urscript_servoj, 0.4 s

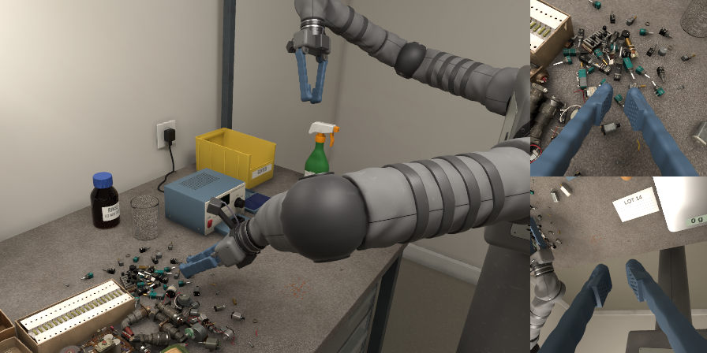R joints 92 34 -65 76 -119 137 23, 549 -150 360, -23 40 -89, -43 -86 -27, 18. L joints 89 50 -122 111 35 -66 -60, 634 272 63, 76 5 -64, 7 -100 0, 15. Camera 177 941 642, 37 -83 -41, -90 -43 6
servoj([1.6078, 0.5975, -1.1414, 1.3280, -2.0713, 2.3954, 0.4075]) # right
rq_move(218) # right
servoj([1.5599, 0.8686, -2.1319, 1.9381, 0.6091, -1.1437, -1.0390]) # left
rq_move(225) # left

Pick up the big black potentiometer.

servoj([1.6077, 0.5972, -1.1416, 1.3284, -2.0711, 2.3950, 0.4064]) # right
servoj([1.5511, 0.8480, -2.1318, 1.8774, 0.5955, -1.0873, -1.0660]) # left
